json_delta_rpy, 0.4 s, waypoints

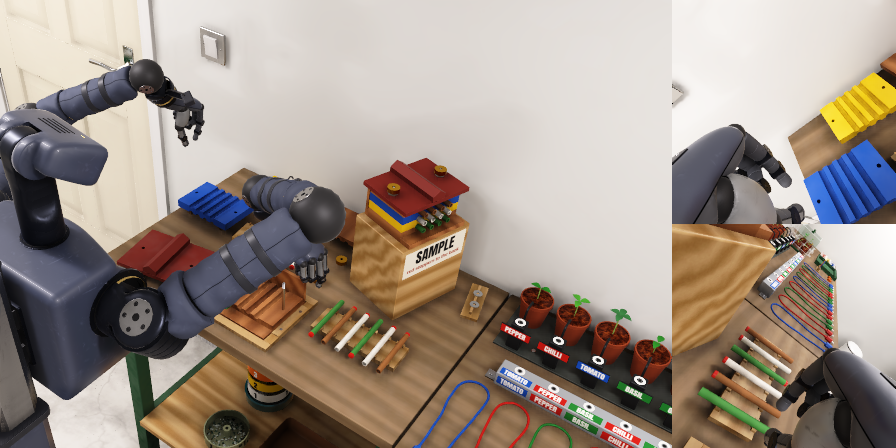R 463 -281 121, 0 -14 -99, 1 -99 14, 9, tips 15 30 124, 15 64 126, 6 43 74, -10 40 66, -21 39 59. L 578 168 244, 0 0 -100, -100 0 0, 8, tips 15 -30 124, 15 -63 125, 6 -43 75, -10 -40 66, -22 -39 60. Base. Camera -501 -908 1153, 68 41 -61, 56 -83 7

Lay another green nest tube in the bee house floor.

{"right": {"position": {"x": 69.2, "y": -31.7, "z": -73.5}, "rotation": {"roll": -3.8, "pitch": -0.1, "yaw": 1.3}, "thumb": {"thumb_x": 0.1, "thumb_y": 0.3, "thumb_z": 0.8}, "index": {"index_x": -0.7, "index_y": 0.3, "index_z": 0.0}, "middle": {"middle_x": -0.1, "middle_y": -0.1, "middle_z": 0.0}, "ring": {"ring_x": -0.1, "ring_y": -0.2, "ring_z": -0.9}, "little": {"little_x": 0.3, "little_y": 0.0, "little_z": 0.2}}, "left": {"position": {"x": 0.7, "y": 0.4, "z": -0.9}, "rotation": {"roll": 0.0, "pitch": 0.1, "yaw": 0.0}, "thumb": {"thumb_x": -0.1, "thumb_y": -0.1, "thumb_z": 0.0}, "index": {"index_x": 0.1, "index_y": -1.0, "index_z": 0.5}, "middle": {"middle_x": -0.1, "middle_y": -0.4, "middle_z": -0.6}, "ring": {"ring_x": -0.5, "ring_y": 0.0, "ring_z": -0.1}, "little": {"little_x": 0.7, "little_y": 0.1, "little_z": -0.2}}}
